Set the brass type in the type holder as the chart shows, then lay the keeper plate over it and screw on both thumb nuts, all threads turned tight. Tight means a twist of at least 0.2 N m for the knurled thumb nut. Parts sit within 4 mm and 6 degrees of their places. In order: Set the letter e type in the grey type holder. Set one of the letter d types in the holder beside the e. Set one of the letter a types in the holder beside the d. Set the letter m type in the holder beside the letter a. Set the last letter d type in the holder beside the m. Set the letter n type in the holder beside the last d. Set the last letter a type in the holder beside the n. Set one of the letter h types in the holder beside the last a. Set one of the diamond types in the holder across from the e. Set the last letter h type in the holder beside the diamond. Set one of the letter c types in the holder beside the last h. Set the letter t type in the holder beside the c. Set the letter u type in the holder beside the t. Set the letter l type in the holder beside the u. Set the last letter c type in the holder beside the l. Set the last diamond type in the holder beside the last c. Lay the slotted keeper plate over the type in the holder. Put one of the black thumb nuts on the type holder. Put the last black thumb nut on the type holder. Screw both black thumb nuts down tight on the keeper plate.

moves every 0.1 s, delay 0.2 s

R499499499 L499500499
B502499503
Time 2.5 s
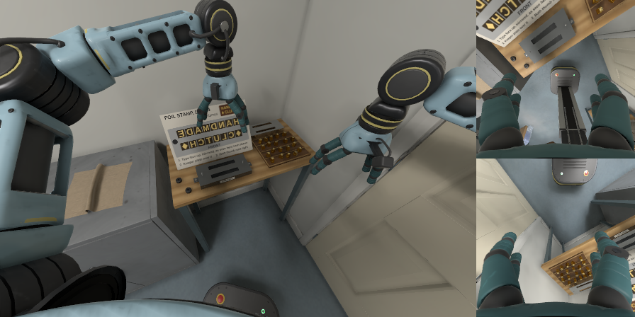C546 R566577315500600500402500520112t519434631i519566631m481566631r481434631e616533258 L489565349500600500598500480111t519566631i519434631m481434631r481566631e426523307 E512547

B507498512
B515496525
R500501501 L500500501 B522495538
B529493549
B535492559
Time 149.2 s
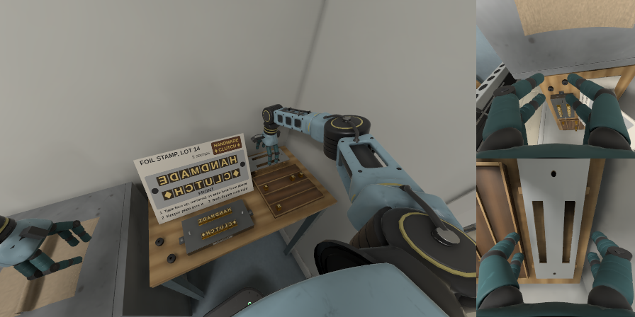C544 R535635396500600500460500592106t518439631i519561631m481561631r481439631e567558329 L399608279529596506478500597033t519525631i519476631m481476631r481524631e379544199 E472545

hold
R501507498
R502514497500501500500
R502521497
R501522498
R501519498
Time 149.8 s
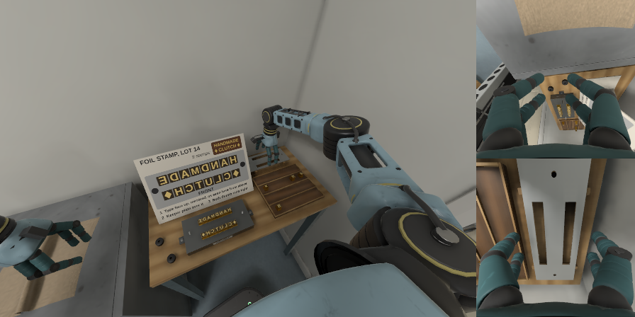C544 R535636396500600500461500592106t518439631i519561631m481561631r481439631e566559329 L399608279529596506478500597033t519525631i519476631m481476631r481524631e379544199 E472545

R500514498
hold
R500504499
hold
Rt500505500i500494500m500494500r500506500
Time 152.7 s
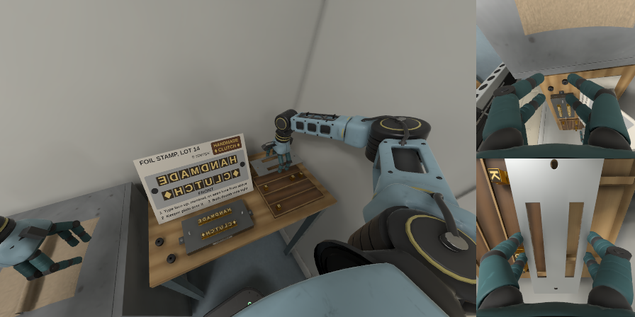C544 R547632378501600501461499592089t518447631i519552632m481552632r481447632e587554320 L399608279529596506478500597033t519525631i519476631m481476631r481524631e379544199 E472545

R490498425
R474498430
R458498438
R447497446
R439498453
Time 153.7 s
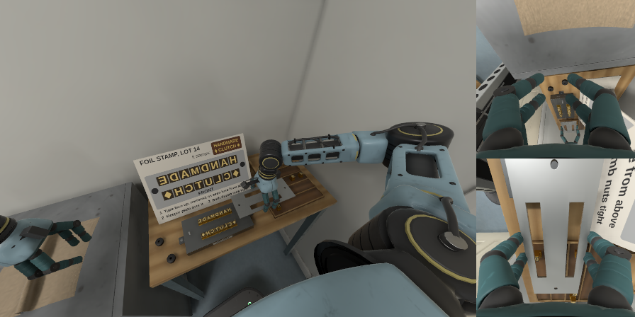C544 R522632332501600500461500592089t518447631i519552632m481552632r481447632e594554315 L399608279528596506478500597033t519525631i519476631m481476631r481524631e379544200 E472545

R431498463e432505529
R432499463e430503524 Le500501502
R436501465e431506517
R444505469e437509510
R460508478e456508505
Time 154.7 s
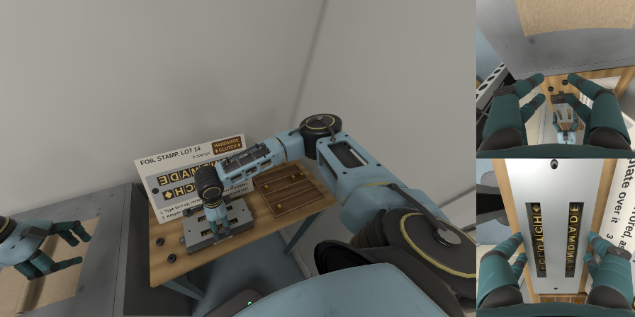C544 R482636312501600500461500592089t518447631i519552632m481552632r481447632e553559331 L399608279529596506478500597033t519525631i519476631m481476631r481524631e379544200 E472545

R501498499500499501500
hold
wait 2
R501499501
R500501501499500500500
R500502501
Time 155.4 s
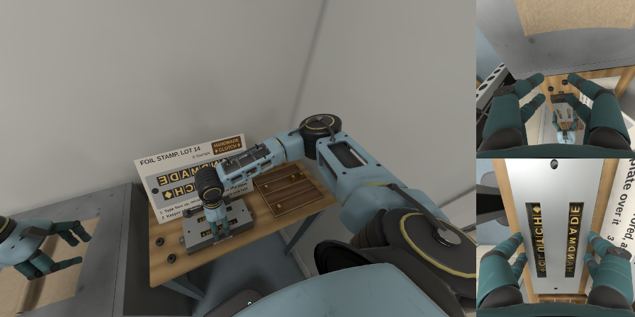C544 R482637312500600500461500592089t518447631i519552632m481552632r481447632e552559331 L399608279529596506478500597033t519525631i519476631m481476631r481524631e379544199 E472545

R500502500
R501502500
R501502500
R501502500
R501502499
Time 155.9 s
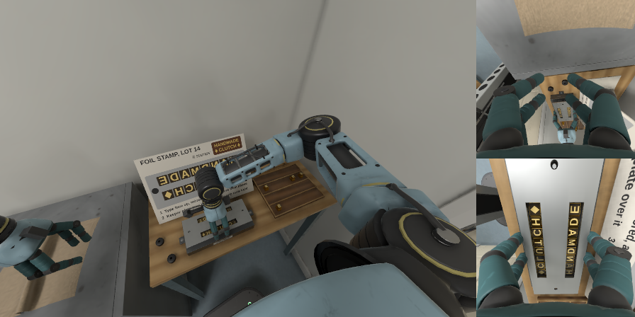C544 R482638312500600499461501592089t518447631i519552632m481552632r481447632e552560331 L399608279529596506478500597033t519525631i519476631m481476631r481524631e379544199 E472545

hold
hold
hold
R502498500500500503500
R502496499500500504500
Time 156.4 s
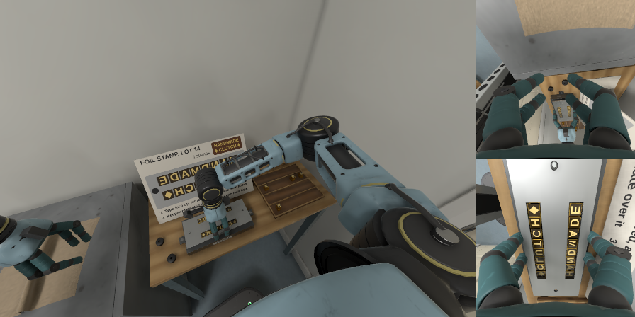C544 R481639312501600499461501592089t518447631i519552632m481552632r481447632e552560331 L399608279529596506478500597033t519525631i519476631m481476631r481524631e379544200 E472545

R502496499500500504500
R502497499500500503500
hold
R501499499
R501500499
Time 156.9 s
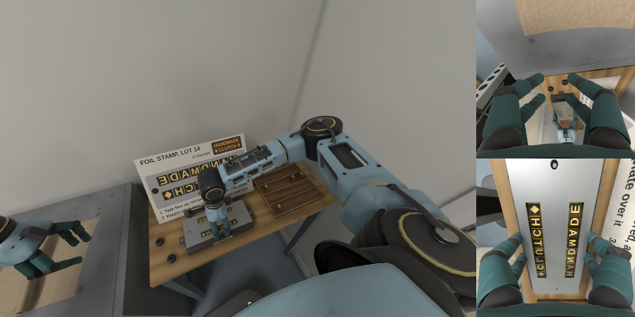C544 R482639312497600499461500592090t518447631i519552632m481552632r481447632e554560331 L399608279529596506478500597033t519525631i519476631m481476631r481524631e379544199 E472545

hold
R501500500
hold
hold
R501498499
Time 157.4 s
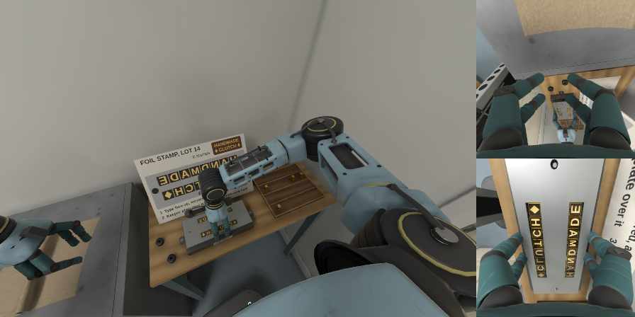C544 R482639312497600499461500592089t518447631i519552632m481552632r481447632e554560331 L399608279529596506478500597033t519525631i519476631m481476631r481524631e379544199 E472545

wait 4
R502498500
hold
hold
hold
R502498499501500498500 L507502502500501500500r500501500
R501499499501500497500t500516501i500474500m500474500r500526500 L514506505500503500500
R501500499501500497500t500505501i500491501m500491501r500509501 L524511510500506500500
Rt500499500i500501500m500501500r500499500 L532515514500508500500
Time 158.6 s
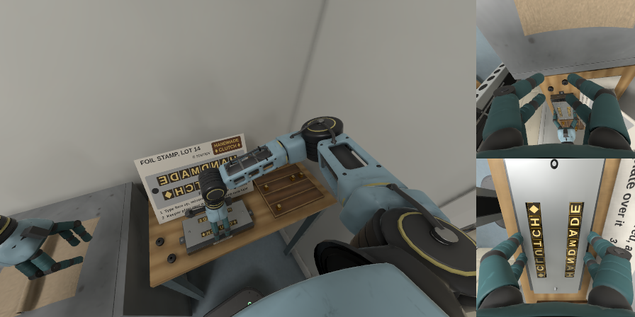C544 R482639312498600499461500592090t518447631i519553632m481552632r481447632e554561331 L400609279529596506478500598033t519525631i519476631m481476631r481524631e379544200 E472545

R502500500t500497500i500503500m500503500r500497500 L537517516500509500500
Rt500495500i500505500m500505500r500495500 L539519516501510500500
Ri500504500m500504500r500496500 L539519516501510500500
R501499499t500497500i500503500m500503500r500497500 L539519517501510500500
R501496499i500502500m500502500 L539519517501510500500
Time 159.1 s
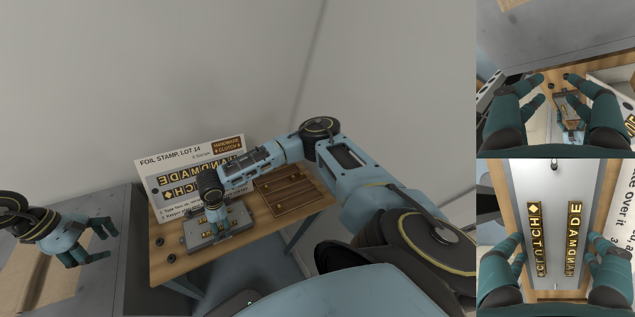C544 R482640312500600500461500592099t518442631i519557632m481557632r481442631e552561331 L412615285529596502489501599033t519525631i519476631m481476631r481525631e379544210 E472545

R501492499t500506500i500495500m500495500r500506500 L539520517501510500500
R501486499t500512500i500489500m500489500r500512500 L539521517501510500500
R502480500t500512500r500511500 L538522516501510500500
R508473503501495499500t500511500i500490500m500490500r500511500 L534526515500509500500
R516469506501490498500t500512500i500490500m500490500r500511500 L529529512500508500500
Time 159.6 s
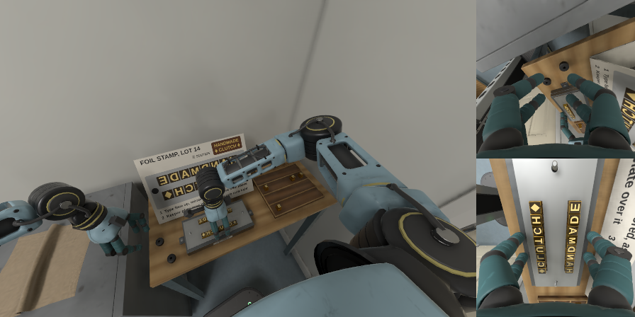C544 R482637312500600500461500592087t518449631i519552632m481552632r481448631e553560331 L427623292529596498504500600033t519525631i519476631m481476631r481525631e382545225 E472545

R528473511502483497500t500512500i500490500m500489500r500511500 L519531508
R536480515502477496500t500512500i500490500m500490500r500511500e531483497 L511530503e507512516
R542487518503473495500t500512500i500489500m500489500r500511500 L504525500e504510509
R545492520503471494500t500505500i500489500m500489500r500512500 L501518499e503506506
R545494521504470495500t500505500i500489500m500489500r500505500 L500510499501500500500
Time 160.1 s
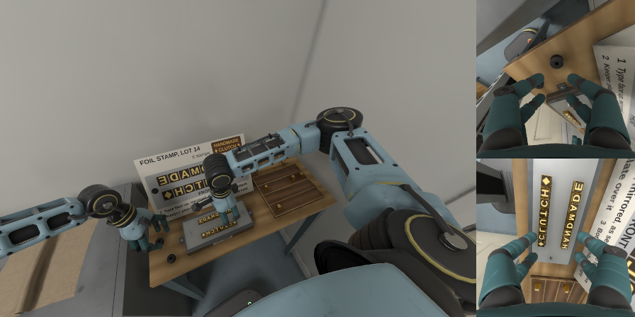C544 R490627316502600502444499583055t518467631i519538632m481538632r481464631e560554330 L436635296529596495512501599033t519525631i519476631m481476631r481525631e386550237 E472545

R545496522504470495500t500504499i500494499m500494499r500506499
R545496523505470496500t500502499r500503499
R546496523506469496500t500506499i500492498m500492498r500510498
R545496523506469496500t500499500i500499500m500499500r500501500
R545495523506468496500t500504500i500493499m500493499r500506499
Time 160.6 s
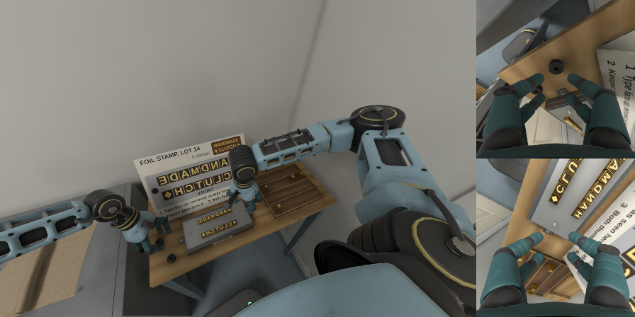C544 R508625325505599510416499554036t518474631i519527631m481527631r481473631e577551326 L436639296529596496512500599033t519525631i519476631m481476631r481525631e387552238 E472545

R545495522507467497500t500499501i500501501m500502501r500498501
R546495521507466497500
R547496520508465498500
R546496519508465499500t500499500
R542496517507468500500i500501500
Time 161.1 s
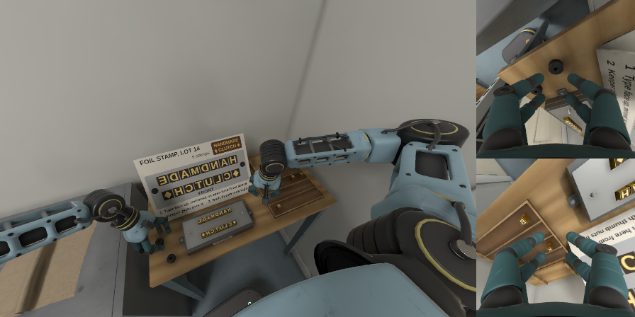C544 R526623335502598520401499511032t518476631i519524631m481524631r481476631e596551313 L436639296529596496512500599033t519525631i519476631m481476631r481525631e386552238 E472545

R537496514506472500500
R528497510505479500500 L500500499
R519498507504485500500
R511499503
R505499501
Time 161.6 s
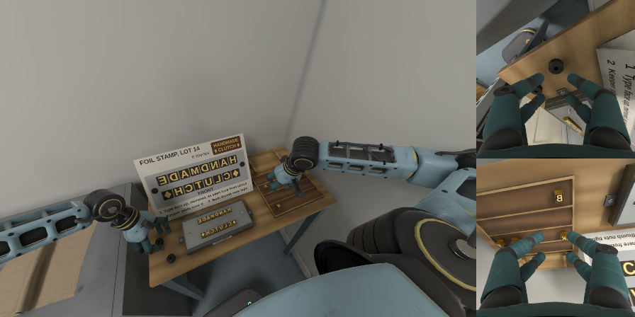C544 R540622342492596527404499472034t518475631i519525631m481525631r481475631e611554294 L436639296529596496512500599033t519525631i519476631m481476631r481525631e386552238 E472545

hold
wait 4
R499499499
R498499499
hold
hold
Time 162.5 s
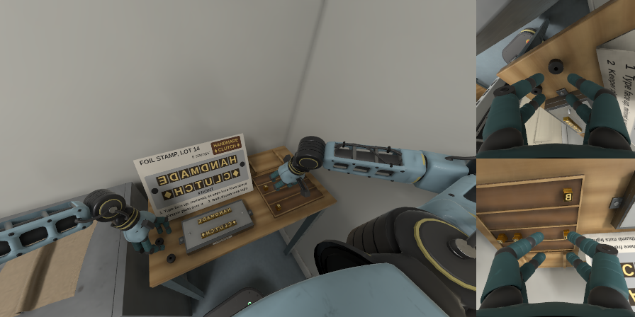C544 R542622343490596528405500467034t518475631i519525631m481525631r481475631e613555290 L436639296529596496512500599033t519525631i519476631m481476631r481525631e386552238 E472545

hold
L498505499
L497511499
L497516499
L498516499t500495500i500505500m500505500r500495500
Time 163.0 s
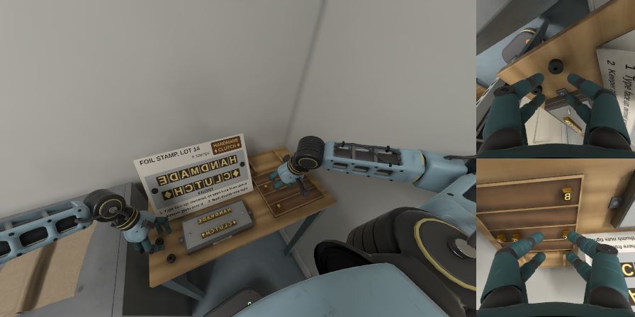C544 R542622343490596528405500467034t518475631i519525631m481525631r481475631e613555291 L436639296529596496512500599033t519525631i519476631m481476631r481525631e386552238 E472545

L499513499
L500508499t500494500i500505500m500505500r500495500
R500499498 Lt500497499i500503499m500503499r500497499
Lt500492497i500513496m500512496r500488496
Lt500487495i500521492m500520492r500480492
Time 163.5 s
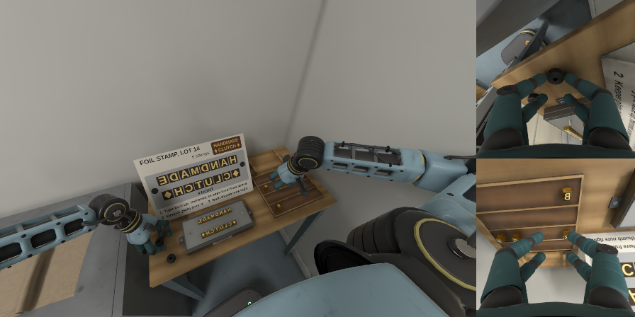C544 R542622343490596528405500467034t518475631i519525631m481525631r481475631e613555291 L435644297529596496512500599024t519520631i519480631m481480631r481521631e387555239 E472545

L500499499t500487495i500521491m500519492r500481492
L500491499i500520492m500511496r500489496
L501479499t500489497i500517494m500504499r500496499
L507463501t500491497i500515495m500501500r500499500
L516453504t500492498i500513496m500499500r500501500
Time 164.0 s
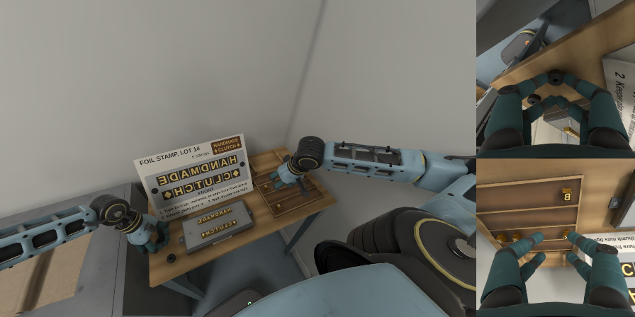C544 R542622342490596528405500467034t518475631i519525631m481525631r481475631e613555291 L435644297529596496512500599019t519518630i519482631m481494626r481506626e387555239 E472545

L536458511t500494499i500510497m500497501r500503501
L554472517t500495499i500509497m500496501r500504501
L567486521t500496499i500507498m500496502r500504502e531494543
L573494523t500497499i500506498m500495502r500505502e539500548
Re499503501 L575497523i500505499r500504502e544501548
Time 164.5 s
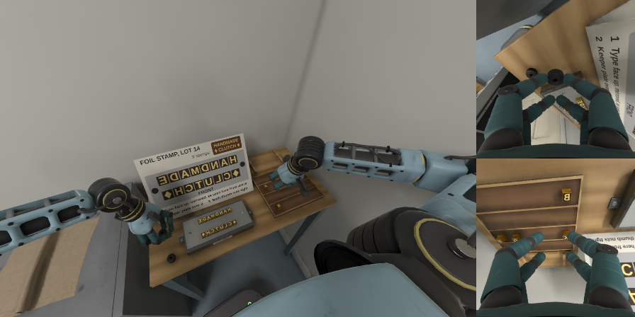C544 R542621343490596528405500468034t518475631i519525631m481525631r481475631e613555291 L444630300529596497512500599020t519518631i519481631m481491628r481509628e389548243 E472545

L575499523m500497501r500503501e548505544
L576499523e552506540
L576499523i500506498e557507537
L576500523t500496499i500507498m500501500r500499500
L575500523i500508498
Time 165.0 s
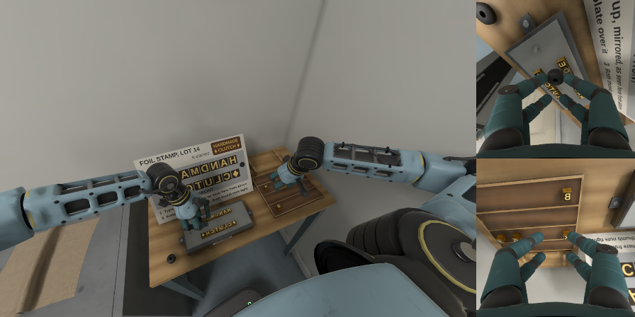C544 R542622342490596528405500468034t518475631i519525631m481525631r481475631e613555290 L473629310528596495512501599021t519519631i519481631m481487630r481514630e406549261 E472545

L570502521m500502499r500498499
L561506518
L544509512i500506498m500499500r500501500
L526512507
L512509503
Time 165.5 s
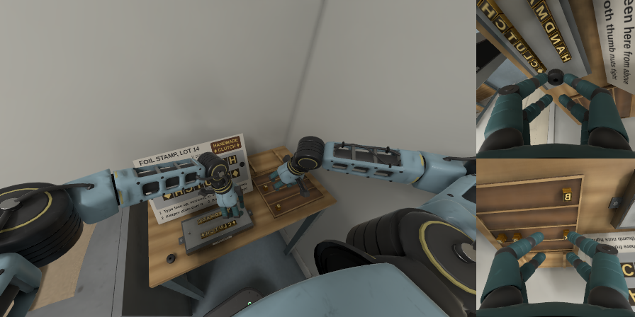C544 R541622342490596528405500468034t518475631i519525631m481525631r481475631e612555290 L501629319528596495513502599021t519519631i519481631m481488629r481513629e431554272 E472545

hold
Li500507498m500501500r500499500
Lt500495499
Li500508498
L499500498
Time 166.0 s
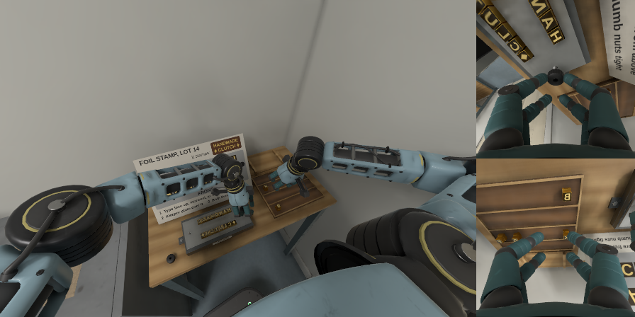C544 R541622342490596528405500467034t518475631i519525631m481525631r481475631e612555290 L508633321529596496512500599021t519519631i519481631m481487629r481513629e438557273 E472545

Lt500497499i500506498m500499500r500501500
Li500505498m500498500r500502500
L499500499t500498500i500504499m500496501r500503501
L499502499m500497501
L499504498t500496499i500506498m500501500r500499500
L499505498r500499500
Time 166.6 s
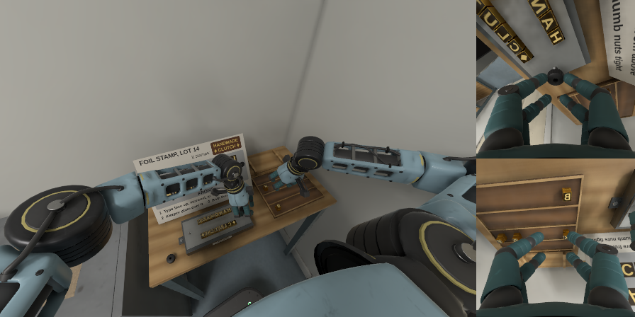C544 R541622342490596528405500467034t518475631i519525631m481525631r481475631e612555290 L508633321529596496512500599022t519519632i519481631m481485630r481515630e438557273 E472545

L499505498t500497499i500505498m500501500r500500499
L499505498t500498499i500504499m500499500r500501500
L499506498m500498501r500502501
L500505499r500501501
L500503499t500496499i500508498m500502500r500498500
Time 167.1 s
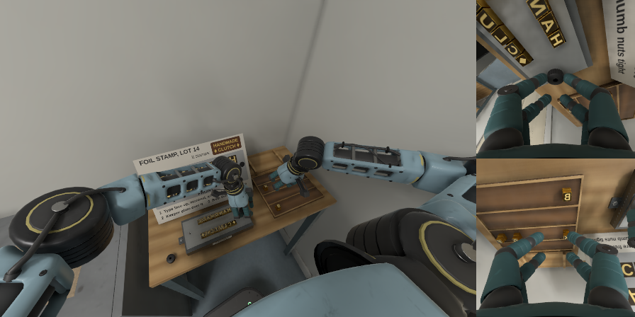C544 R541622342490596528405500467034t518475631i519525631m481525631r481475631e612555290 L508635321529596496512500599022t519519631i519481631m481486630r481515630e438558273 E472545

Li500509497m500504498r500496498
Lt500496499
Li500508498m500502499r500498499
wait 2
Lt500498500i500504499
Lt500501500i500501500
Lt500502500i500498500m500497500r500503500
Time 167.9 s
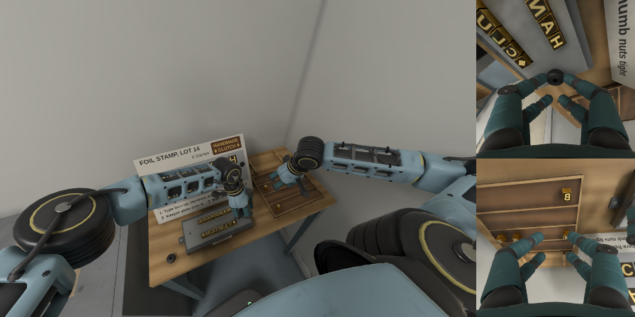C544 R541622342490596528405500467034t518475631i519525631m481525631r481475631e613555291 L508636321529596496512500599022t519518631i519480631m481488629r481512629e439559274 E472545

Lt500504500i500496500m500495500r500505500
Lt500506500i500494500m500491501r500508501
Lm500491502r500508502
Li500498500m500492502r500507502
Lr500505501
Li500501500
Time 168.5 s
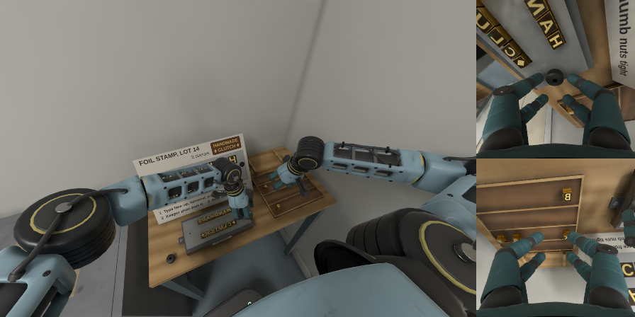C544 R541622342490596528405500467034t518475631i519525631m481525631r481475631e612555290 L508636321529596496512500599034t519525631i519474631m481479630r481520630e438559273 E472545

Lm500498500r500502500
L500498498
L500495498
R495500496 L497489497
R486501493 L492481494500498500500
R470503486 L479477487500495500500
R451506478 L461480477500490500500
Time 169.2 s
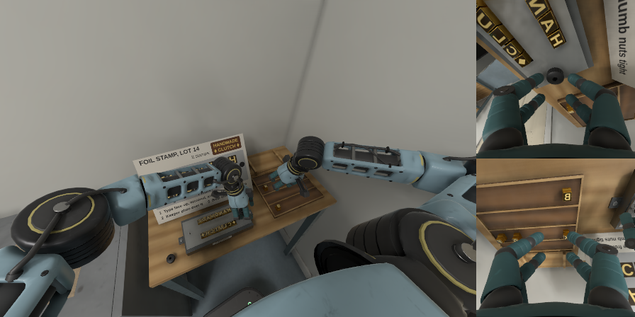C544 R541622342490596528405500468034t518475631i519525631m481525631r481475631e612555290 L508635321529596496512500599034t519525631i519475631m481475631r481524631e438558273 E472545

R436508471 L446485467500486499500
R426509467 L436492461500484499500
R427510467e433493567 L433496458499483499500
R432512469e429495557 L433498457499483500500
R448515474 L433499457498483500500
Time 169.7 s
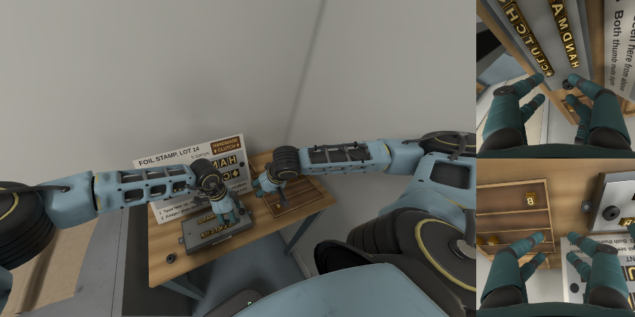C544 R523624334491596528405501468034t518475631i519525631m481525631r481475631e601553308 L493628313529596502499499600034t519525631i519475631m481475631r481525631e419549268 E472545

R466517482 L433499456498483500500e446482451
R482514490 L433501456499483500500e450485446
R493509495 L434503457499483500500e455488442
L443511462499485500500e463498448
L457522471499489500500e473513461
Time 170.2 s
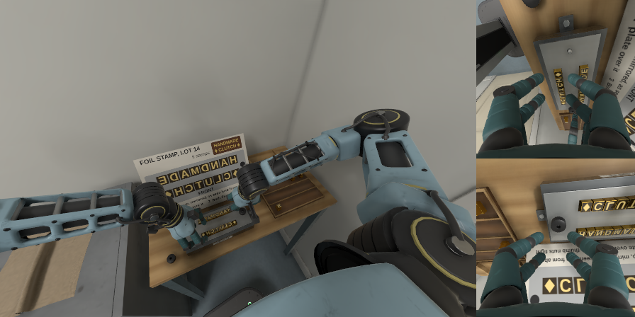C544 R504630326491596528405500468034t518475631i519525631m481525631r481475631e580552325 L467628296529595508475499597034t519525631i519475631m481475631r481525631e397540251 E472545

L473529481499493500500e483525476
L486528490
L494520496
L498511498
hold
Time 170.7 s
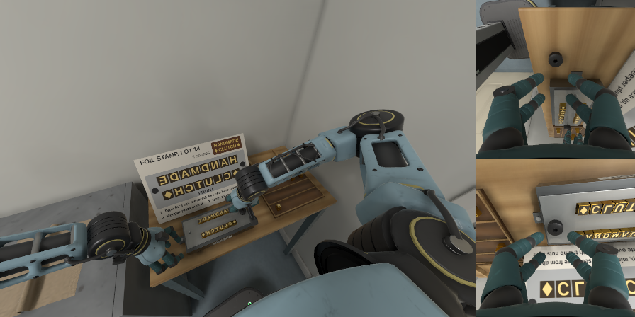C544 R503631326490596528405500468034t518475631i519525631m481525631r481475631e579553325 L450635286528595512461500592034t519525631i519475631m481475631r481525631e386544236 E472545

R500499499 L500501498500500501500
hold
hold
hold
hold
